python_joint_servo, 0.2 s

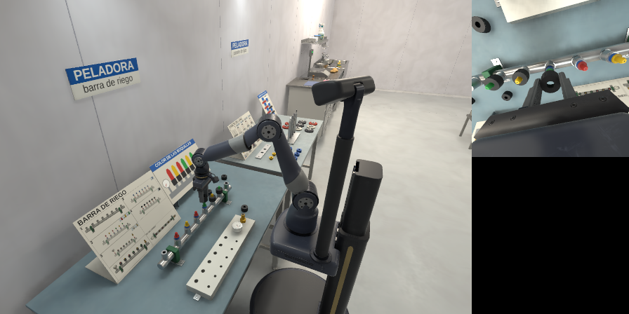R joints -16 33 80 0 67 -169, 516 136 158, 0 1 -100, -8 100 1, 36. Torso joints 505. Base. Camera -69 985 925, 38 -80 -47, -90 -43 -1
arm.servo_j([-0.286, 0.583, 1.389, 0.006, 1.164, -2.941])
arm.gripper.move(0.036)
torso.move(0.505)
base.move(0.000, 0.000, 0.000)

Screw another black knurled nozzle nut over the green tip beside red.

arm.servo_j([-0.286, 0.595, 1.403, 0.006, 1.137, -2.942])
arm.gripper.move(0.028)
